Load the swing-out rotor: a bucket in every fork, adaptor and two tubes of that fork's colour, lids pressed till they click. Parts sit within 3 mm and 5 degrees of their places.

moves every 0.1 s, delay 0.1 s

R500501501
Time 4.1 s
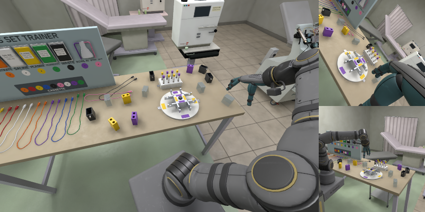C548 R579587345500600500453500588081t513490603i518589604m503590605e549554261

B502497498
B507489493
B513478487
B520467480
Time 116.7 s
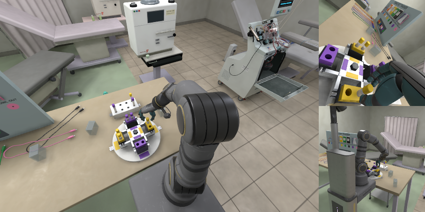C549 R485635348497600499401497510029t512519604i518560605m503560605e520545285

hold
hold
hold
R500491500m501499500
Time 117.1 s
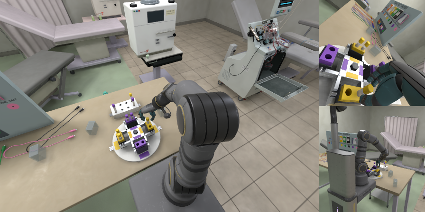C549 R485635348497600499401497510029t512519604i518560605m503560605e520545285

R499481501
R495476508500501500500
R489480519500503500500
R478488537500505500500
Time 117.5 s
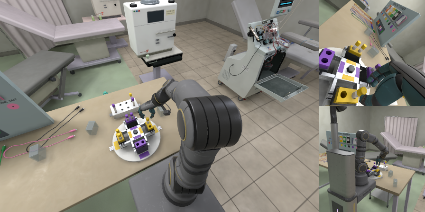C549 R485629349497600499401497510028t512519604i518560605m504559605e520545282

R468495553500508499500
R460500565500509499500
R457504571501511499500
R455507573501511500500
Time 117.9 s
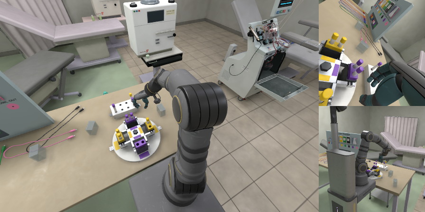C549 R475627365499600499402499518028t512519604i518560605m504559605e519547293

R455509573501511500500
R456511570501511500500
R460513565501510499500
R469517550501508499500
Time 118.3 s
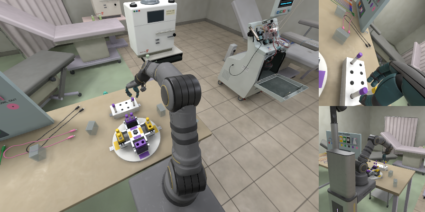C549 R460630391500600499405500531028t512519604i518560605m504559605e512559316

R479520534
R489524518501503500500
R495526508t500503500i500497500m500498500
R499521503t500505500i500495500m500495500
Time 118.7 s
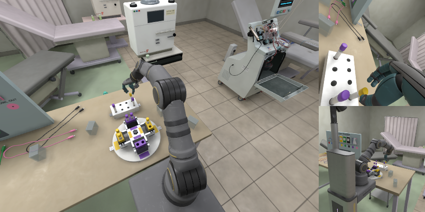C549 R454636399500600499406501535028t512519604i518560605m504559605e508567324

R500514501i500495500
Rt500505500i500494500m500495500
Rt500504500i500494500m500495500
Rt500504500i500494500m500495500
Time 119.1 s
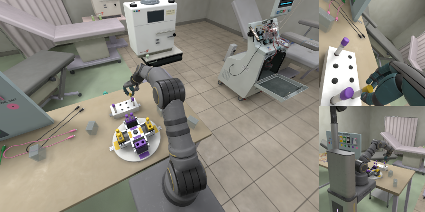C549 R454639399500600500406500535017t513524604i518554606m504554605e507568325

Rt500504500i500495500m500495500
Rt500502500
Rt500504499i500497499m500500499
R500495500t501509497i499495498m500499499
R500484500t501512496i499493497m500498498
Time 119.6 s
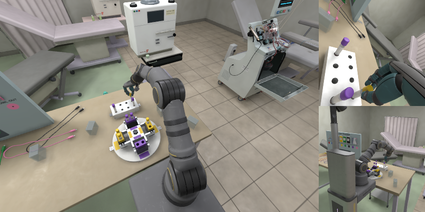C549 R454639399500600500406500535011t513526605i518549606m504550605e508568324

R500471500t501509497i499495498
R501459500t501506498i500496498m500498499
R502449499
R503440497
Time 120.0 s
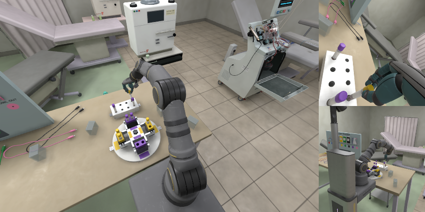C549 R454632399500600500406500535010t513528604i518549605m504551605e508566323

R505439492500498500500
R508444487500497500500
R513453479500494500500
R518460471500492500500
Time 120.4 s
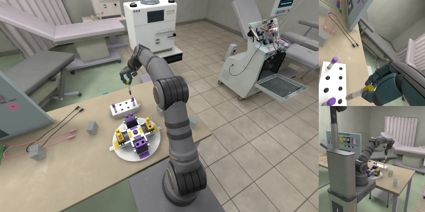C549 R456613398500600500406500534010t513528604i518549605m504551605e509561318

R524466460500489500500
R530471449500486500500
R536477440500484500500t501508498i499495499m500497499
R539483434499483500500t501509497i499494498
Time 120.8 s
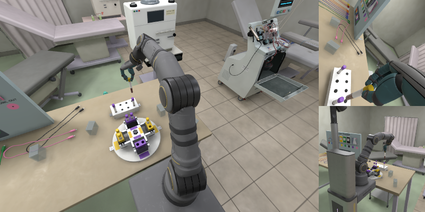C549 R464599384500600501402500522010t513528604i518549605m504551605e515551304

R540490432499482500500t501510497
R541497431499482499500i500493498m500496499
R539504434499482499500
R536511440499484499500
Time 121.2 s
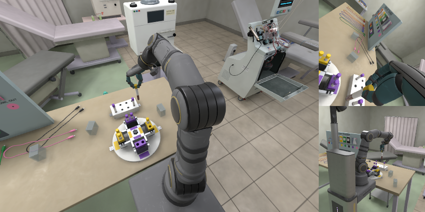C549 R476596362500600501400500503009t513528604i518549605m503550605e519545286

R530518450499486500500
R524525461499489500500
R518533471499492500500
R513541480499494500500
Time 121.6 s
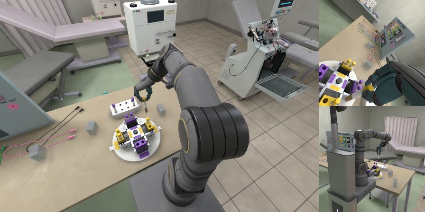C549 R485600348500600501401500489009t513528604i518549605m503550605e520544276

R508544487t500508498i499495498
R504541493t500506498i499496498m500497498
R502531497t500508498i499495498
R501519499t500508498m500497499
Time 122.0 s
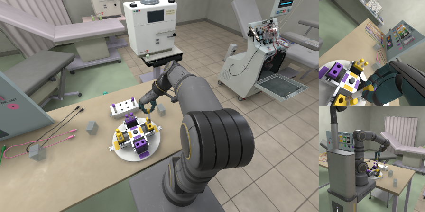C549 R488613342499600500401499484009t512528604i518549605m503550605e521544275

Rt500507498i500496499m500498499
Rt501507498
hold
hold
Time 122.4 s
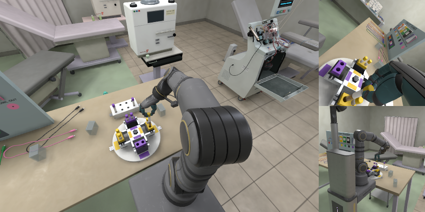C549 R488617342499600500401499484009t512528604i518549605m503550605e521544276

R500505500
R501511500
R501518500499500501500
R501524500
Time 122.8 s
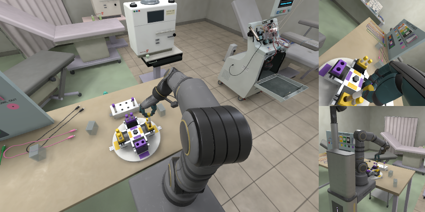C549 R488618342500600500401500484009t512528604i518549605m503550605e521544276

R500530500
R500535500
R500535500
R500531500t500505499i499496499
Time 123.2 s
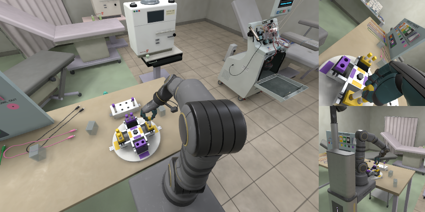C549 R488628341499600499401498484009t512528604i518549605m503550605e520545282

R500522500t500502500i500499500m500499500
Rt500499500i500501500m500501500
R500506500t500499500i500502500m500502500
Rt500498500i500502500m500502500
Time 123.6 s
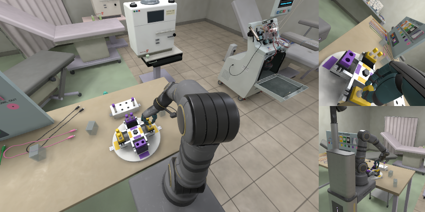C549 R488634341499600499401498484011t512527605i518549606m503551605e520545285

Rt500498500i500503500m500503500
Rt500495500i500507500m500506500
Rt501494500i500509500m500507500
Rt501494500
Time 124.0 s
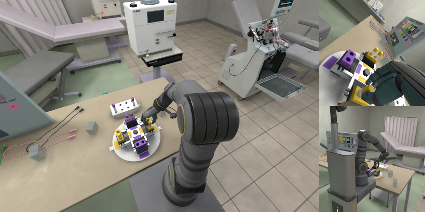C549 R488635341499600499401499484019t512523604i518555605m503556605e520545285

hold
Rt500501500i500499500m500499500
R500494501t500499500i499500500m501500500
R500484501t500499500
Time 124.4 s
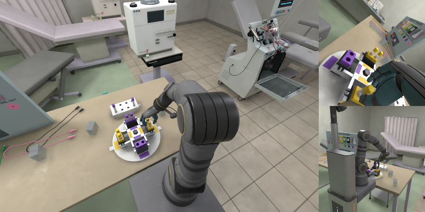C549 R488635341499600499401499484027t513520605i518559606m503559605e520545285

R497478505500501500500t500499500m500501500
R493479511500503500500
R484485526500508500500
R474492542500513500500
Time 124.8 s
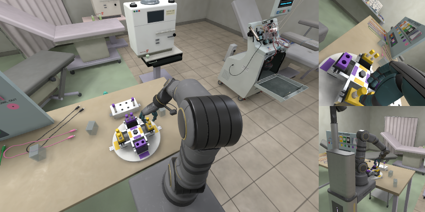C549 R488629343499600499401499485028t513519604i517560606m503559605e520545282

R465498556500518500500i501500500
R460503565500521500500
R457506569501522500500
R456508570501523500500
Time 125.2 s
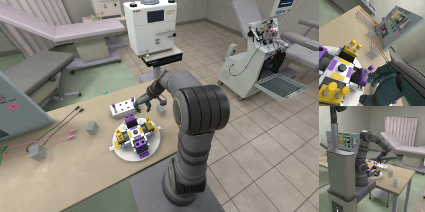C549 R477627361499600499400500504028t513519604i518560606m503560605e518548296

R457510568501522500500
R460512564501521500500
R468515552501517500500
R478519537501512500500
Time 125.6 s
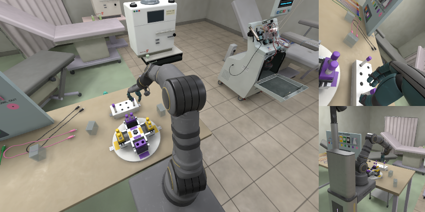C549 R464630382500600499404500527028t513519604i518560606m503560605e512555311

R487522521501507500500
R494526510t500501500i500499500
R498523504t500505500i500494500m500495500
R500516501
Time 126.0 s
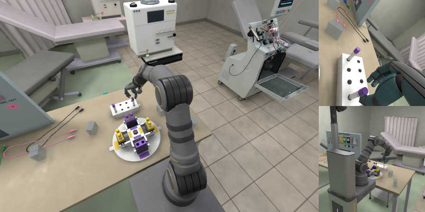C549 R459637389500600500406501535028t513519604i518559606m503560605e509559316

Rt500505500i500494500
R500504500t500504500i500494500m500495500
Rt500504500i500494500m500495500
Rt500504500
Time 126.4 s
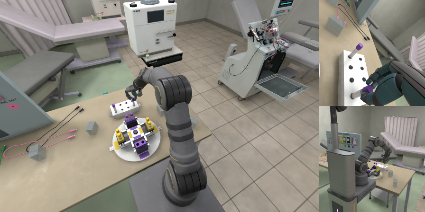C549 R459639389500600500406500535017t513524605i518553606m503554605e509560317

Rt500504500m500495500
Rt500501499i499498499m501500500
R501498500t500505498i499495498m500499499
R501488500t501508498i499494498m500499499
